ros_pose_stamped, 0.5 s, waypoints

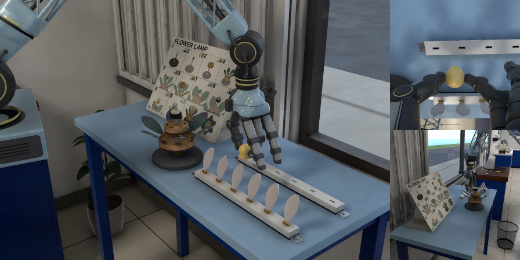R 690 -165 84, 0 1 -100, 15 -99 -1, 32, tips 0 -29 176, 30 98 175, 0 26 178, -30 107 171. Base. Camera 133 -1178 640, 34 85 -40, 92 -38 -3
pose: {position: {x: 0.6900, y: -0.1645, z: 0.0839}, orientation: {x: -0.997, y: -0.077, z: -0.001, w: 0.004}}
gripper: {position: 0.0315}
thumb: {thumb_x: 0.0000, thumb_y: -0.0286, thumb_z: 0.1756}
index: {index_x: 0.0303, index_y: 0.0980, index_z: 0.1749}
middle: {middle_x: 0.0000, middle_y: 0.0262, middle_z: 0.1777}
ring: {ring_x: -0.0303, ring_y: 0.1073, ring_z: 0.1708}
base: {forward: 0.0000, left: 0.0000, turn_left: 0.000}

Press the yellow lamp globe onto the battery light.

pose: {position: {x: 0.6546, y: -0.0913, z: 0.1857}, orientation: {x: -0.987, y: -0.161, z: 0.002, w: 0.005}}
gripper: {position: 0.0170}
thumb: {thumb_x: 0.0000, thumb_y: -0.0155, thumb_z: 0.1712}
index: {index_x: 0.0303, index_y: 0.0946, index_z: 0.1757}
middle: {middle_x: 0.0000, middle_y: 0.0052, middle_z: 0.1708}
ring: {ring_x: -0.0303, ring_y: 0.1086, ring_z: 0.1698}
base: {forward: 0.0001, left: 0.0000, turn_left: 0.000}
